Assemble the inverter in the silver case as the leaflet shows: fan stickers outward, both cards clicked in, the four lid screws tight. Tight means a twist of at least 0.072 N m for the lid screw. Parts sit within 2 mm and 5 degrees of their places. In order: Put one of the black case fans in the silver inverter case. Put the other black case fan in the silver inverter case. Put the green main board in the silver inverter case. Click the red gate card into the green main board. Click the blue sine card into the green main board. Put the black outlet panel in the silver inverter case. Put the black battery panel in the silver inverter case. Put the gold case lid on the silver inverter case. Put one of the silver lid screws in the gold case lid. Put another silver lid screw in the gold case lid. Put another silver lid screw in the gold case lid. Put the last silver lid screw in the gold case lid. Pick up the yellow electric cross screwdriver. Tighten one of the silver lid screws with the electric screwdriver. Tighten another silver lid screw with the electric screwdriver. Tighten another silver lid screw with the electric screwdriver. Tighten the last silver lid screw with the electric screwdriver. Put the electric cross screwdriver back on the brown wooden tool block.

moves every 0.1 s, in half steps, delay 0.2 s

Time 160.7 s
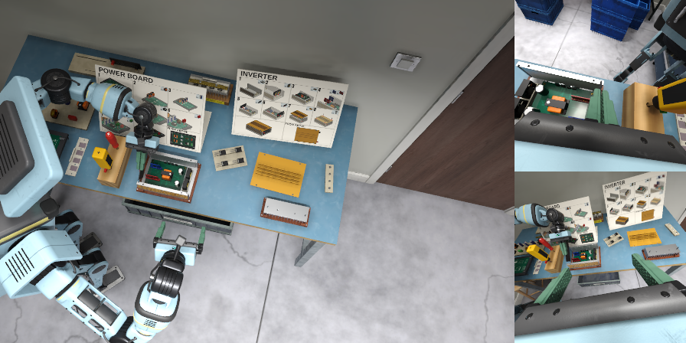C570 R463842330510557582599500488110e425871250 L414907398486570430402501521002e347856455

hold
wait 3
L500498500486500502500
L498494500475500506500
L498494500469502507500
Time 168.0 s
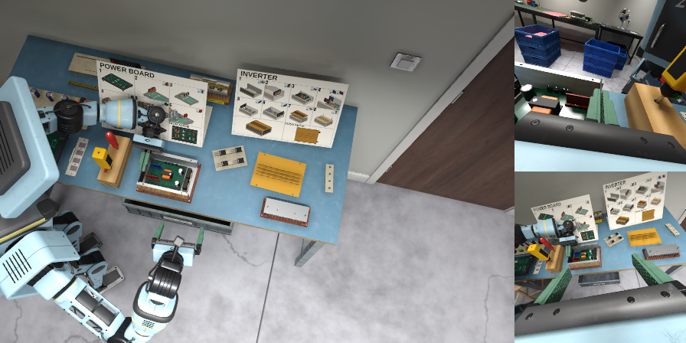C570 R462842329510557582599500488110e424871250 L413917399479531407402501522003e355874434

R509502503
hold
hold
hold
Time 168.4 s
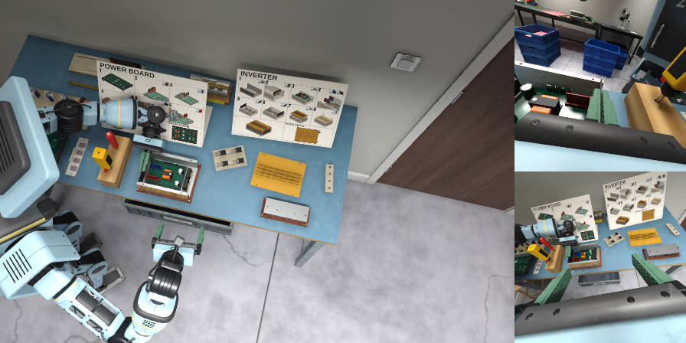C570 R462842329510557582599500488110e424871250 L413917399479531407402500522002e355874434

L500504502
L500492502496500501500
L502478500
L502464502
L502462502502500498500
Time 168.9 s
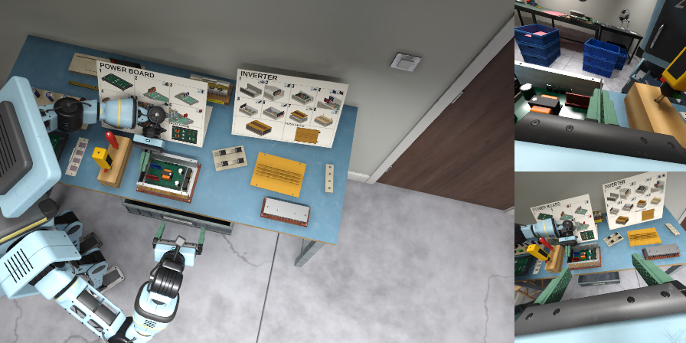C570 R463843330510557581599500488110e424871250 L413916399479530407402500522002e353875438

L502466500
L502468500502500498500
L502466502
L504468501502498498500
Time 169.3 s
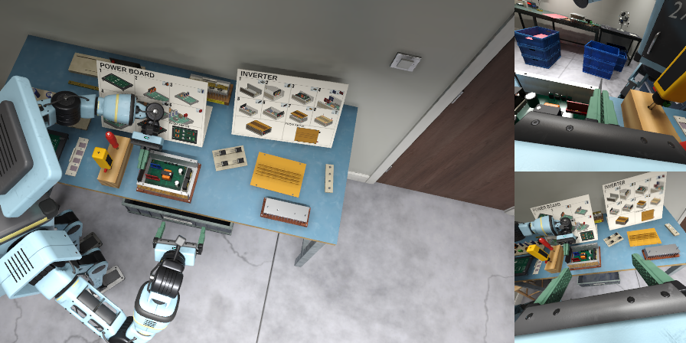C570 R463842329510557582599500488110e424871250 L413909399479530407402500522002e350872443

L504470501
L502480502502500498500
hold
hold
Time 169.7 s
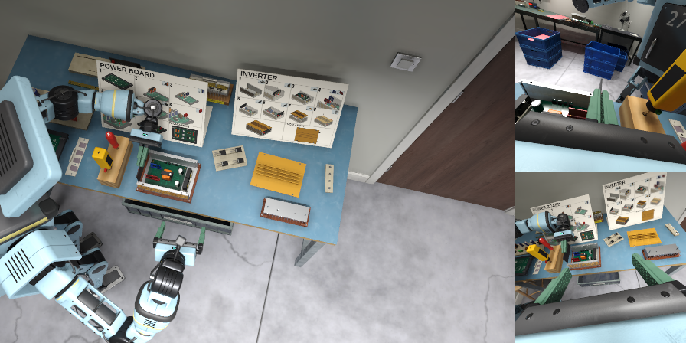C570 R463842329510557582599500488110e424871250 L414902400480531407402502521002e349869447

hold
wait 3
L498508498498500500500
L493514497496500501500
L495510497
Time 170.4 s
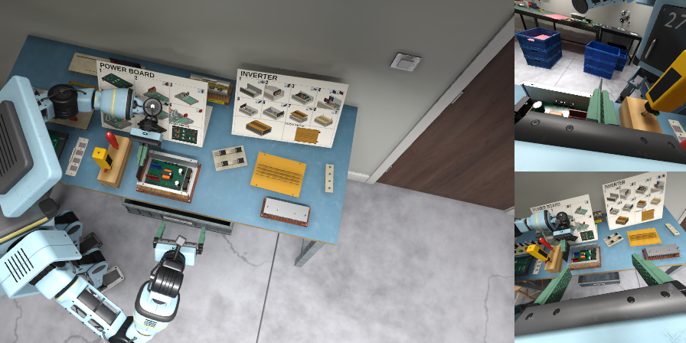C570 R463843330510557581599500488110e424871250 L414902400480532407402502521002e349870446

hold
hold
hold
hold
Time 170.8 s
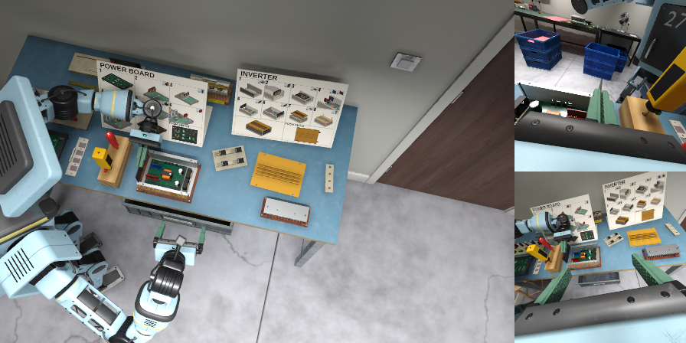C570 R463843330510557581599500488110e424871250 L413904399480530407402502521002e349871446

L500500502
L500502502
L500504502
L500506500
L500508500
L500508500
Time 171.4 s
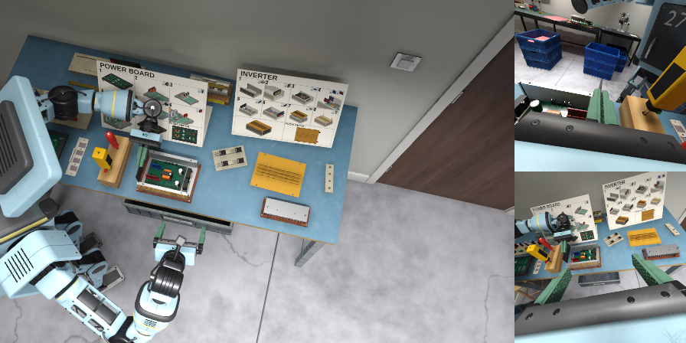C570 R463843330510557581599500488110e424871250 L413904400480530407402502521002e349871446

L500506500
hold
hold
hold
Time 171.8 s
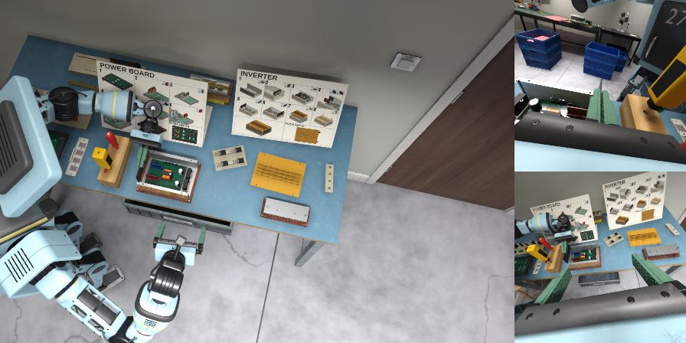C570 R463843330510557581599500488110e424871250 L413906400480530407402502522002e349872445

hold
L500510500500500500506
L500518500
L500522498
L500522500502500500500
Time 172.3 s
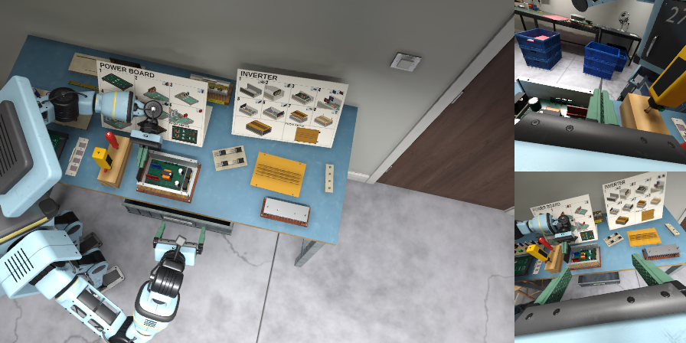C570 R463843330510557581599500488110e424871250 L413908400480530407402502522003e350872444

L500518500506500499500
L500514500512500498500
L500512500513500496500
L500512502513498496500e495486517
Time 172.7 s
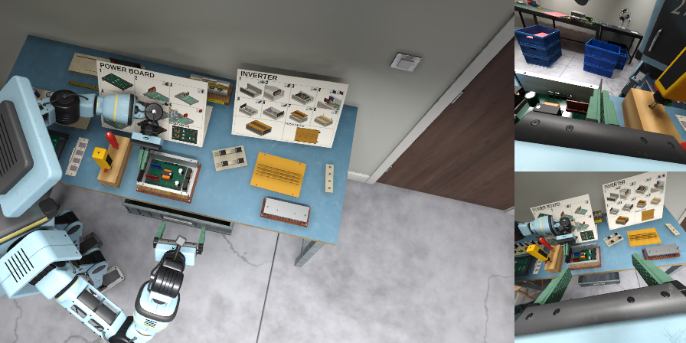C570 R463843329510557581599500488110e424871250 L413912399480534408402501522003e350873444

L501514504514498498500e495486517
L501512504516500497500
L501512504516500497500
L500512502515500495500
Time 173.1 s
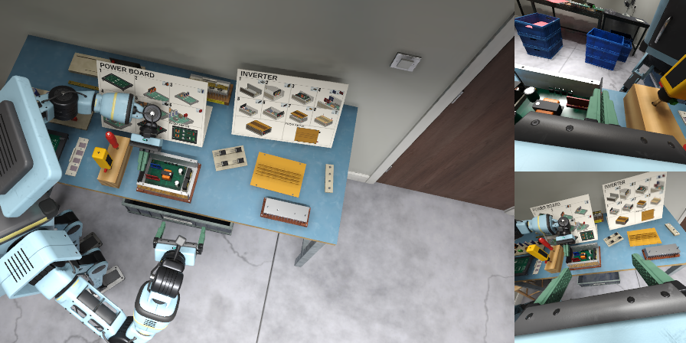C570 R463843330510557581599500488110e424871250 L413914399481543412402502522003e349871447

L500514502515500495500
L500512502514500498500
L500512502514500498500
L500512502514500498500
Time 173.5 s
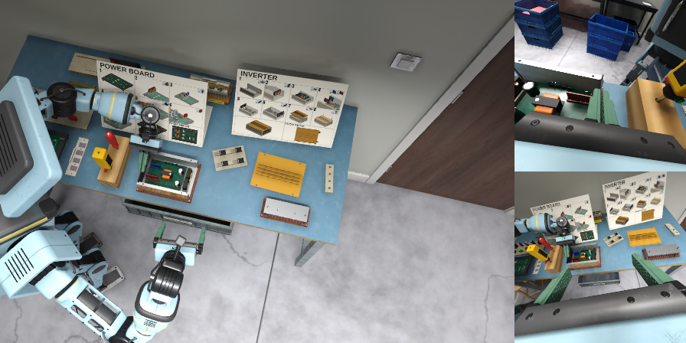C570 R463843330510557581599500488110e424871250 L413917399482552417402502522003e348869449

L500508502510500498500
hold
hold
hold
